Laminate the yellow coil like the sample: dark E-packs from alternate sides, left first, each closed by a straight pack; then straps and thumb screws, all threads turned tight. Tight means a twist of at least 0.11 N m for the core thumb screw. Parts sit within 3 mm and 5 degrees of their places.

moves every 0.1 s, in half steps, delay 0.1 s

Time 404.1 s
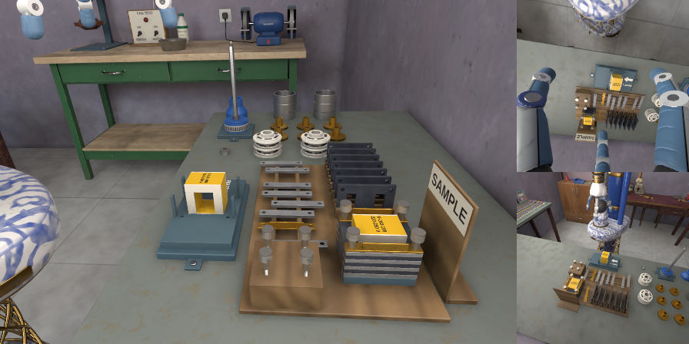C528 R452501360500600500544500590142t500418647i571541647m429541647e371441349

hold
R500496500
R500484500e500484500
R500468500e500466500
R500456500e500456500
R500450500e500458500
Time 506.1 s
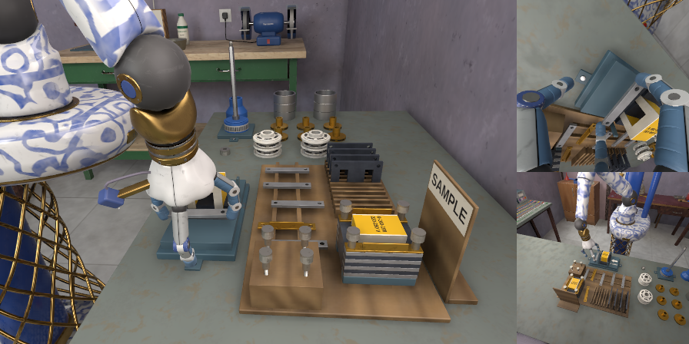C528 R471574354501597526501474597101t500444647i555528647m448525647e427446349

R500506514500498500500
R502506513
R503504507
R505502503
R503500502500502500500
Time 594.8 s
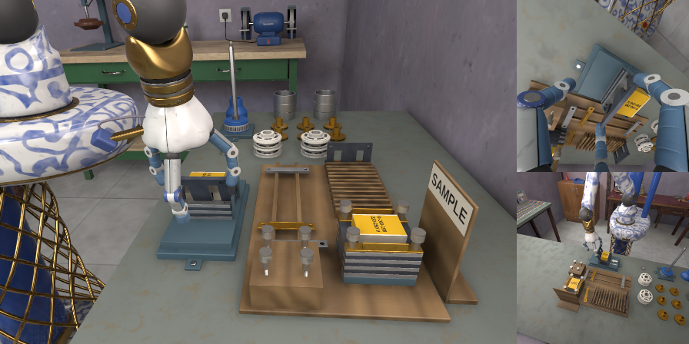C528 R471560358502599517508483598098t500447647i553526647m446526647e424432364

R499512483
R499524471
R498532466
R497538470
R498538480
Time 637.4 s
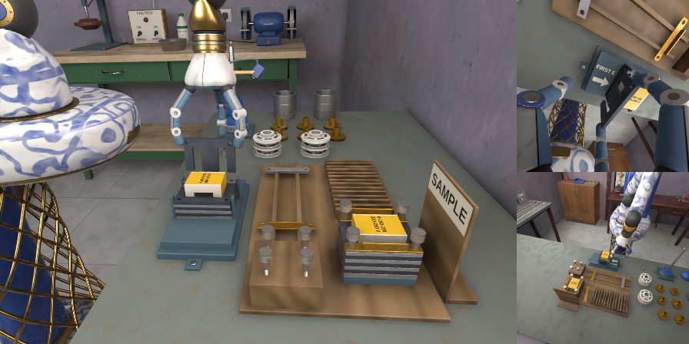C528 R476554398497599483484483403101t500444648i553525647m445527647e432427424

R501502484
R501502479
R500502481
R500500488
R504500493
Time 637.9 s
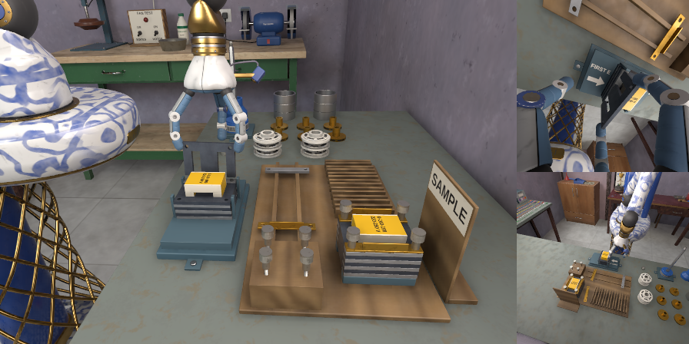C528 R476555395497599484484483403101t500444648i553525647m445527647e433427422

R503498492499496502500
R497498489499490502500
R495500485498488499500
R495502485498490499500
R497504493
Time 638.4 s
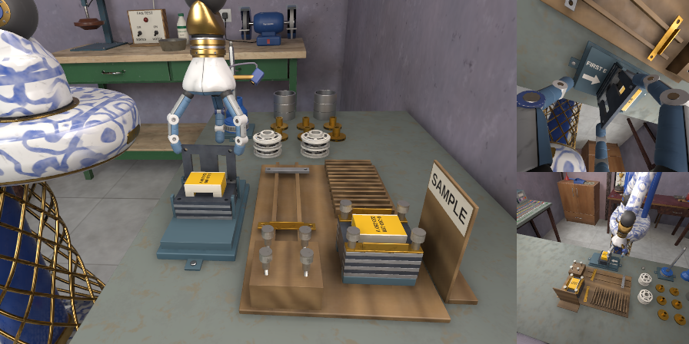C528 R475556391498598483490483402101t500444648i552525647m445527647e434427420

R499506502
R499504509500500500500
R500502514
R500504519
R502504520
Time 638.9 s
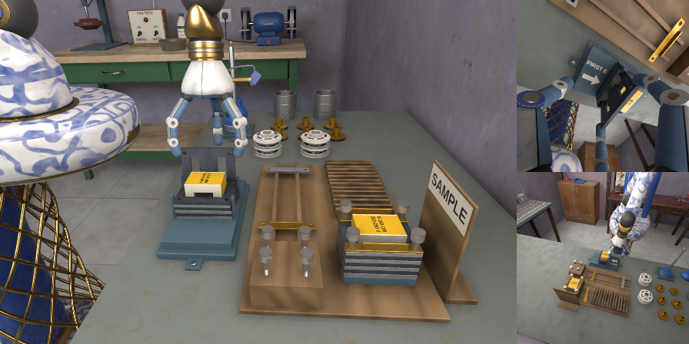C528 R475557393498598483492483402101t500444648i552525647m445527647e434427421

R502502513
hold
hold
hold
hold
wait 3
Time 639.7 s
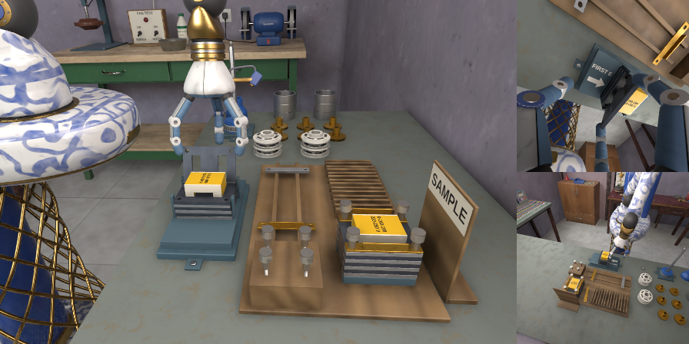C528 R476557395498598483491483402101t500444648i552525647m445527647e434428423

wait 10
R501504510
R501512522
R502526532
R502538534
R503542530
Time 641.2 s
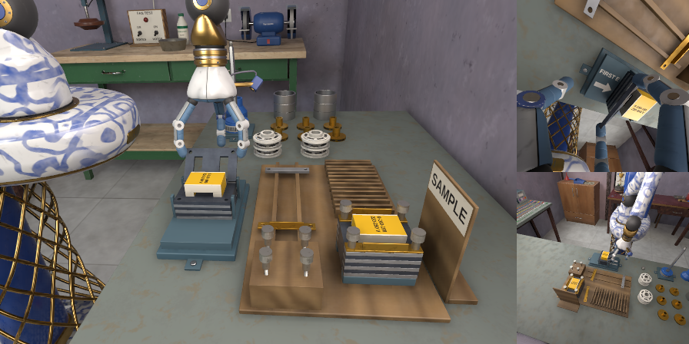C528 R476563402498598482492482402101t500444648i552525647m445527647e438431427

R502540520
R499530509
R500516500
R500506500
R500502500
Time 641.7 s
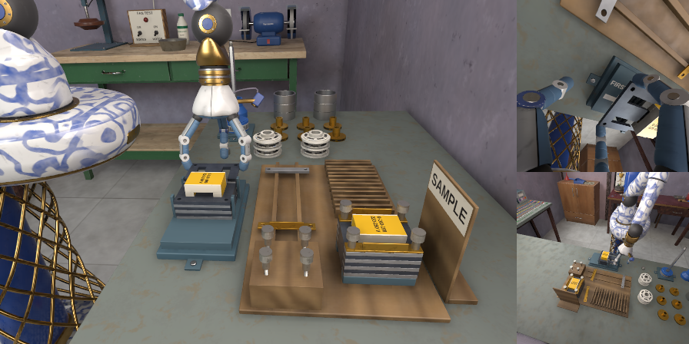C528 R476570404498598483492482402101t500444648i552525647m445527647e442436429

hold
hold
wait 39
R499498497
R499498494
R499498490
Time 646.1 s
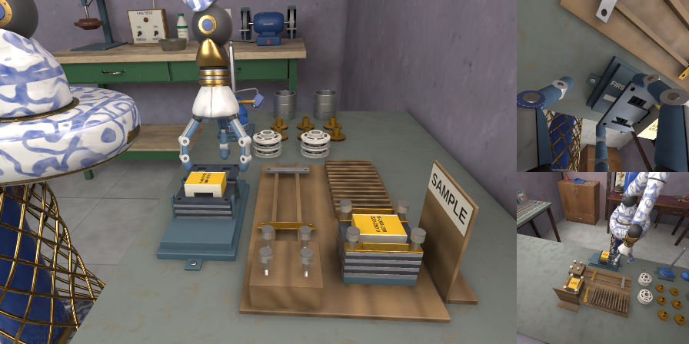C528 R476570404498598483492483402101t500444648i552525647m445527647e443436429

R500498488
R499498490
R500498493
R500500496
R499500497
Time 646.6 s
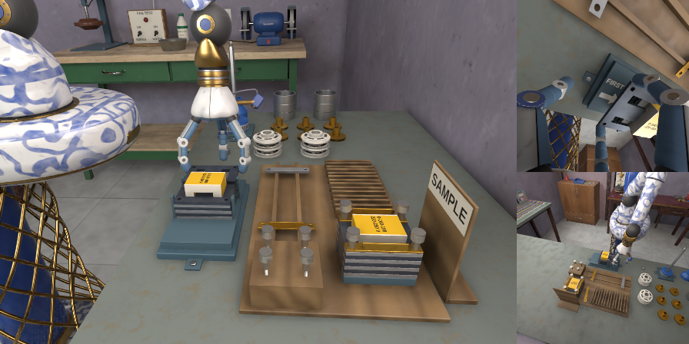C528 R476570402498598483492483402101t500444648i552525647m445527647e443435427

hold
hold
hold
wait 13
R500498496
R500498488498500499500
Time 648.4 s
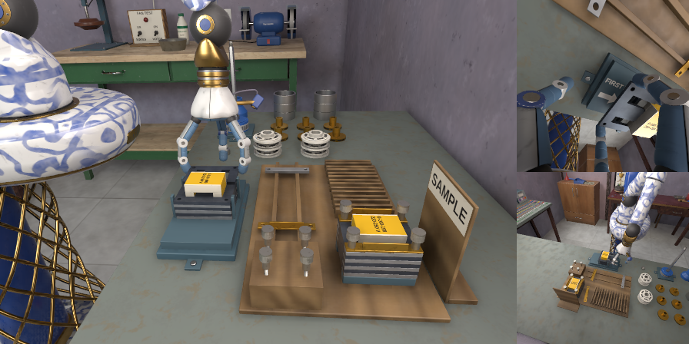C528 R476570401498598483492483402101t500444648i552525647m445527647e443435427

R497500482491500499500
R498502477486500500500
R500500481487500502500
R498498487
R498500492
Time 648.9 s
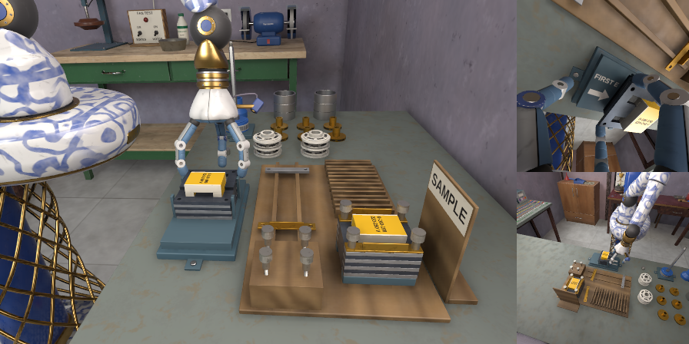C528 R476570396498597475491475404101t500444648i552525647m445527647e443437431

hold
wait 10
Ri489497500m512497500
Rt500496500i494501501m507500501
Rt500491499i502505500m500504500
Rt500489499i507508500m496506500
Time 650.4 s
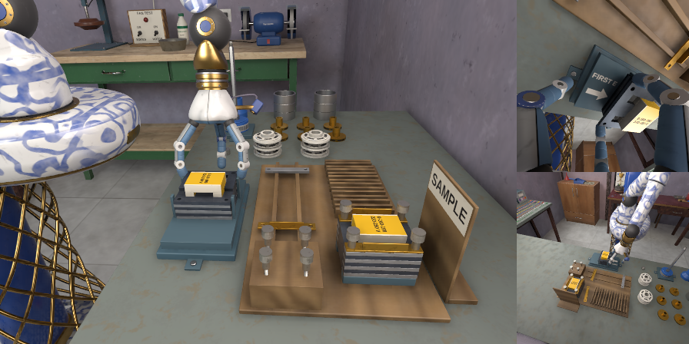C528 R476570396498597475491475404105t500440648i553526647m445527647e444437431

Ri506508499m495507499
Ri505507499m496506499
Ri501503500m498503500
Ri500501500m500502500
hold
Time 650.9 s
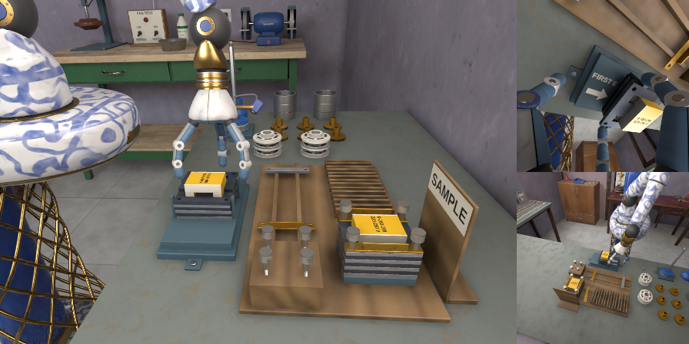C528 R476570396498597475491475404120t500432647i559534647m440534647e443437431

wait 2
Rm501501500
R501500503
hold
R500498504m501501500
R500498507m501500500
R501500510
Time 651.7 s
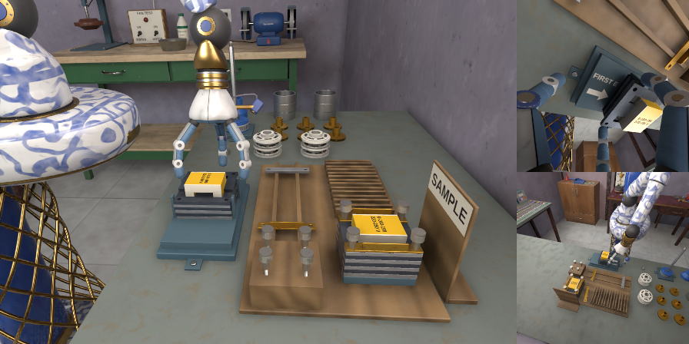C528 R476570396498597475491475404120t500432647i559534646m441535647e443437432

R500502519m500499500
R500500523t500503500i496498500m503497500
R500500519t500509500i492495500m508495500
R501500510t500504500i498499500m502499500
R501500503t500504501i494497501m506497501
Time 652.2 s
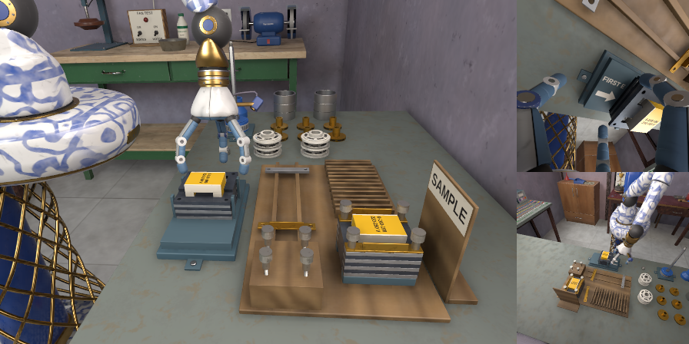C528 R476570401498597474492474404113t500435647i556532646m444532647e442438435

R499500497t500498500i497498500m502498500
R499500494t500504500i496498500m504498500
R500498496t500502500i497498500m503498500
R499498497t500504500i497498500m503498500
R499500497t500503500
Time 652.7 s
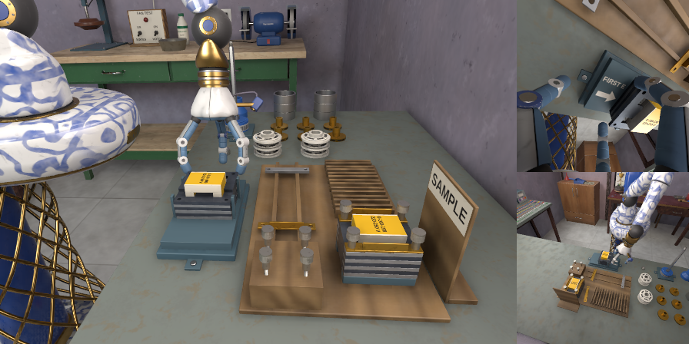C528 R476570401498597475491475404101t500440647i550529647m450529647e442438435

R500500496i499499500
R500500493i496498500m504498500
R498500487t500499500i500500499m500500499
R497500482t500500499i498499500m501499500
R498500480t500501500i502501500m498501500
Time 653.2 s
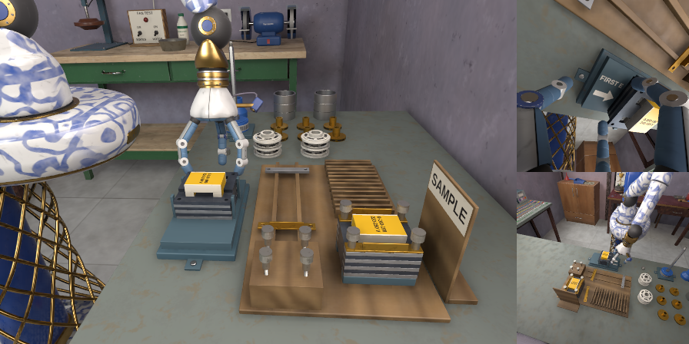C528 R476570399498597475491475404094t500443647i547527647m453527647e443438433

R499500483m499501500
R499500490t500501500
hold
R499500502
R501500506i501502500m499501500
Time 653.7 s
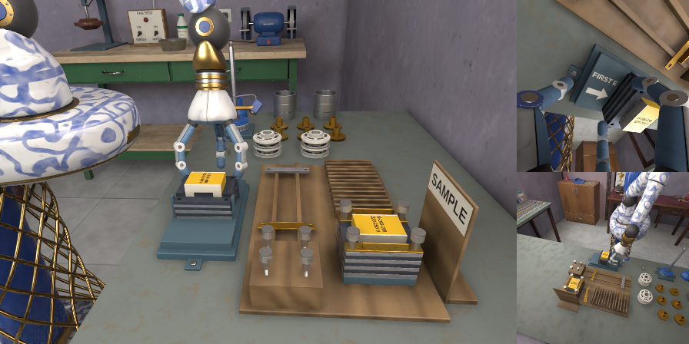C528 R475570396498597475492475404095t500444647i548527647m452527647e444437431

R501500510
R502500513i500501500
hold
hold
hold
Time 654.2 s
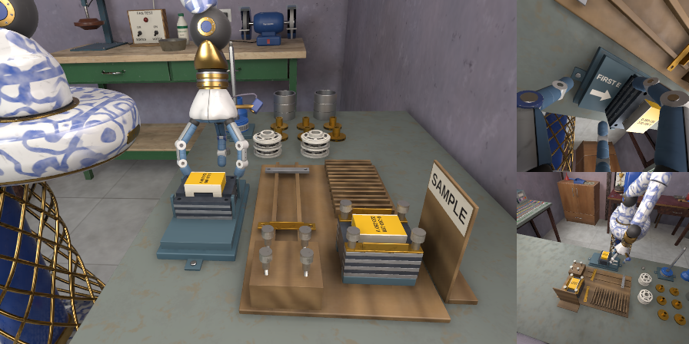C528 R476570398498597475492474404096t500444646i549528647m451528647e443438433

R501486503502486501500t500496500i503502500m497502500
R499468506504470500500t500490500i508504500m492505500
R499446506509448501500t500488500i510506500m490506500
R502426508513428501500m492505500
R503414507514418504500
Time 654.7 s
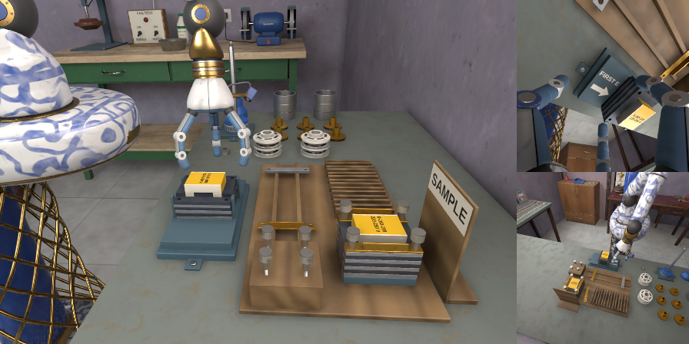C528 R476561399504598480521479404115t500434647i556533647m444533647e433427423

R505410503512414507500i502501500
R510410499511412509500
R515414498510412511500
R525424501509412512500
R536442506508412514500
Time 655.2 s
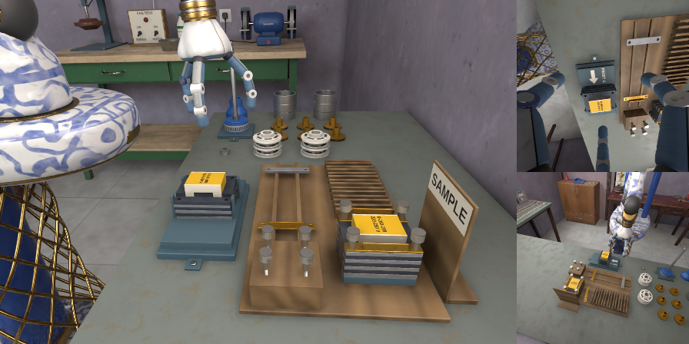C528 R478539400508600494582490443121t500432647i559535647m441534647e417418408

R553470509504412517500
R563498513502414515500
R563528513499412516500
R554552508496412514500
R548570502494410513500
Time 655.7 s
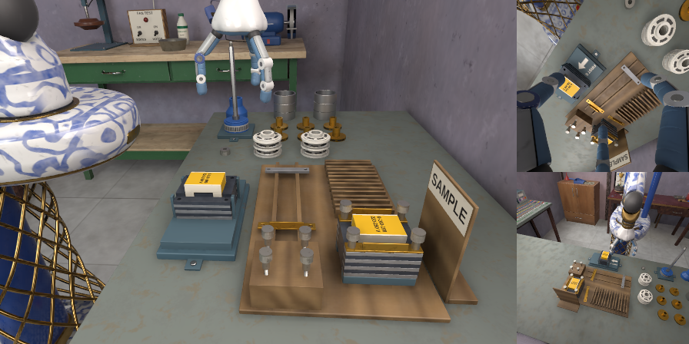C528 R492535403493600497595507531121t500431647i559535647m441534647e434425406

R545580500494410510500
R546584502490412508500
R543582506489414507500
R543578510488420504500
R538572512490430501500
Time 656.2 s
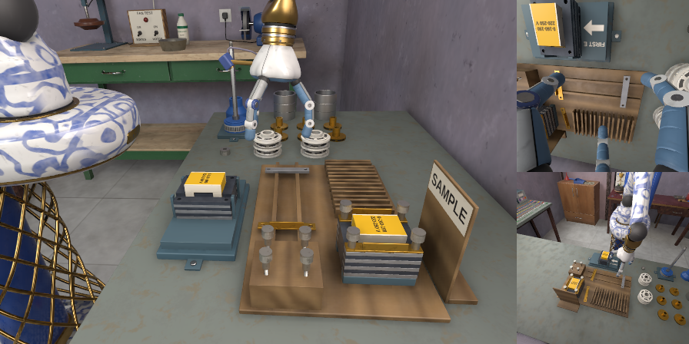C528 R504555403490598483546520587121t500431647i559535647m441534647e450438408

R526554511491450499500
R515532507495472497500
R505514503499486497500
hold
R500500500
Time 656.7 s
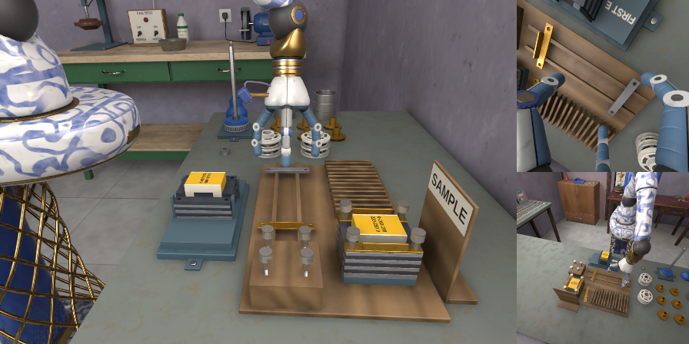C528 R510568404498597474507526596121t500431647i559535647m441534647e458447411

R500500500
hold
hold
R500512500
R502524501500502500500
R503536499
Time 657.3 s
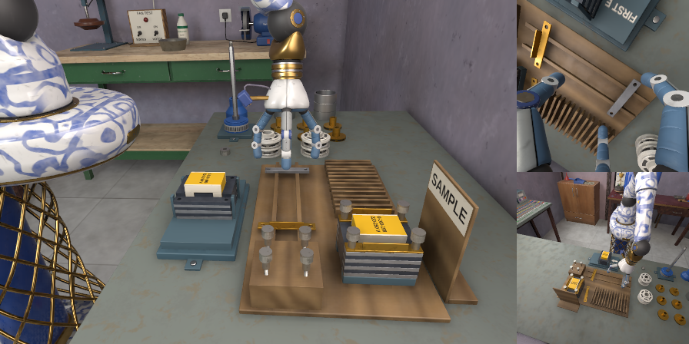C528 R511569405498597475507525596121t500431647i559535647m441534647e458447411

R503544499
R503534499498500499500
R500522500t500504500i498499500m502499500
Rt500510500i493496500m507496500
R500502500498500499500t500511500i490494500m510494500
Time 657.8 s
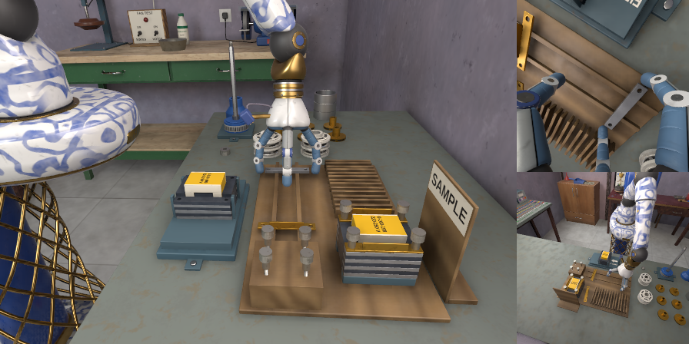C528 R511578404498596474508526596119t500433647i559534647m442534647e462453413

Rt500502501i497498501m503498501
R501500503497500501500t500502501i494497501m506497501
R500498500t500504500i490495501m510495501
Rt500506500
Rt500507500i488494500m512494500
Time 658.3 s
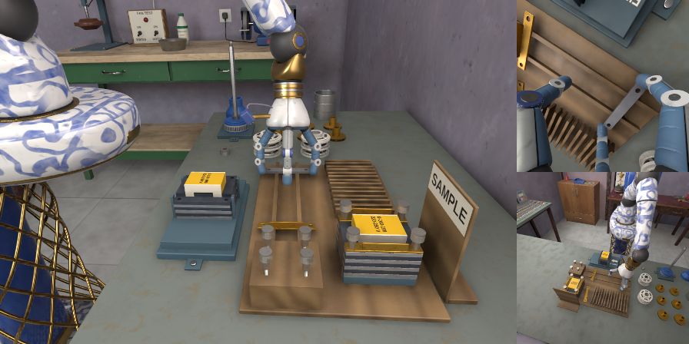C528 R511578405498596472508528596103t500444647i554529647m446528647e462454414

Rt500504500i488496500m512496500
hold
hold
hold
hold
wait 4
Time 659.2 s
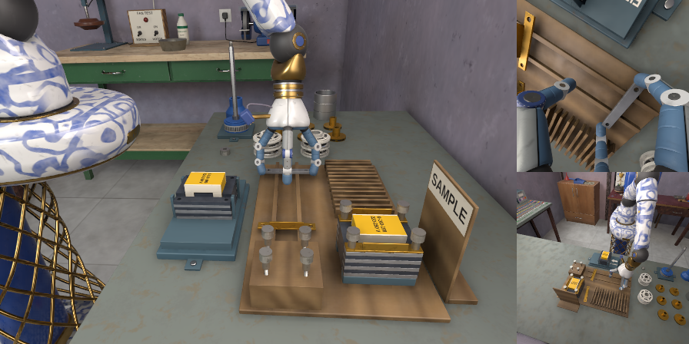C528 R511578404498596472508528596099t500448647i554527647m447527647e462454414

hold
R500496500
R498492499
R493482493503500499500
R488470485506500499500
R479458473510498499500
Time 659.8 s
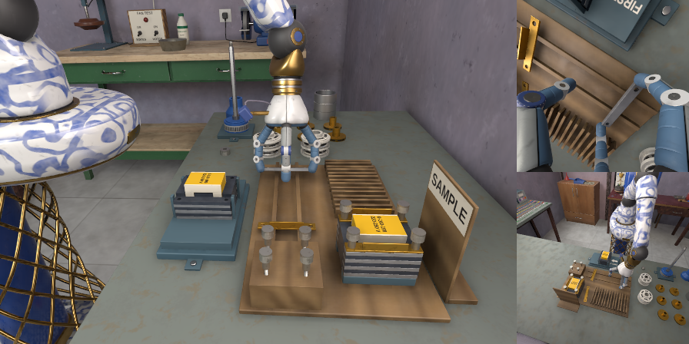C528 R510574403499597474508526596099t500448647i554527647m447527647e460450412

R472448461514498500500
R463444449517498499500
R458444443519498500500
R454456438521498501500
R450470433521498501500
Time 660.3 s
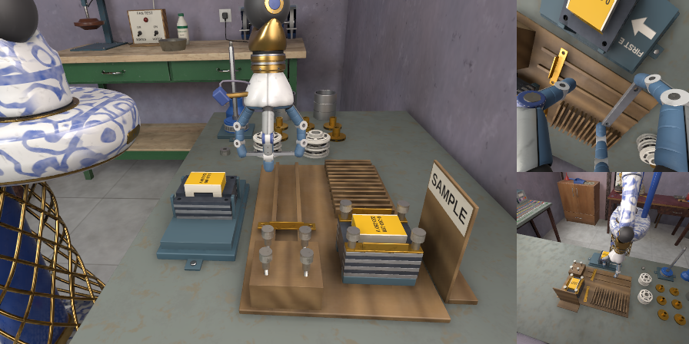C528 R501561391500599488506512599099t500448647i554527647m447527647e450438398

R447486427522498499500
R443496425522498499500
R442502424519498500500
R442506424519498500500
R443512425522498499500
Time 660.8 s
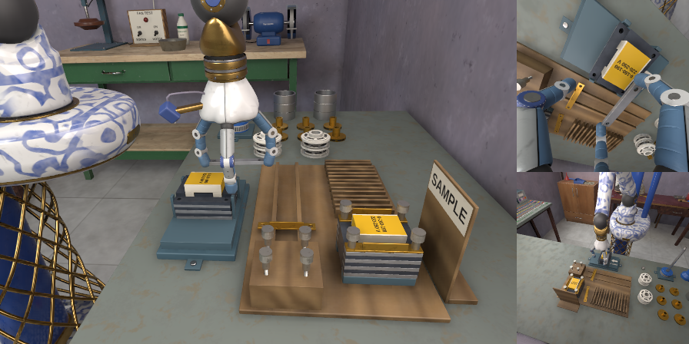C528 R485559372501600507504493600099t500448647i554527647m447527647e436432376

R447520427522498499500
R455526439517498499500
R464530452514498500500
R473528467511500502500
R484520481506500501500
